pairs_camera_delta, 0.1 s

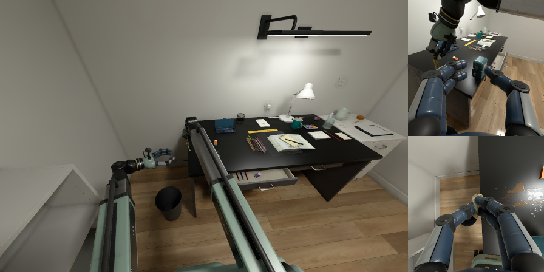R -118 13 998, -19 37 91, 98 6 19, 0, tips 0 -7 146, 12 6 148, -12 5 147. L -183 108 757, 82 -18 54, 55 50 -67, 30, tips 0 24 146, 12 -23 146, -12 -23 146. Camera 1535, 0 -80 -60

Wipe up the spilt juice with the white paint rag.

R: position x=+0 y=-2 z=-1 rotation rx=+0.0 ry=-0.3 rz=+0.0 thumb thumb_x=+0 thumb_y=+12 thumb_z=-6 index index_x=+0 index_y=-10 index_z=-5 middle middle_x=+0 middle_y=-9 middle_z=-4 | L: position x=+0 y=+0 z=+0 grip=+1 thumb thumb_x=+0 thumb_y=+1 thumb_z=+0 index index_x=+0 index_y=+0 index_z=+0 middle middle_x=+0 middle_y=+0 middle_z=+0
